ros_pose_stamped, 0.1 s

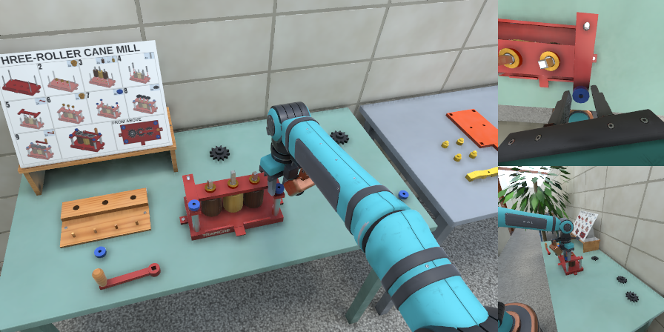R 540 -200 139, 1 0 -100, -13 -99 0, 37. Camera 127 289 869, 51 -47 -72, -65 -76 4
pose: {position: {x: 0.5403, y: -0.1996, z: 0.1386}, orientation: {x: -0.998, y: 0.063, z: -0.003, w: 0.001}}
gripper: {position: 0.0374}

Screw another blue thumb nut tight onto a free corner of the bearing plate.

pose: {position: {x: 0.5402, y: -0.2001, z: 0.1384}, orientation: {x: -0.986, y: -0.164, z: -0.002, w: 0.000}}
gripper: {position: 0.0413}
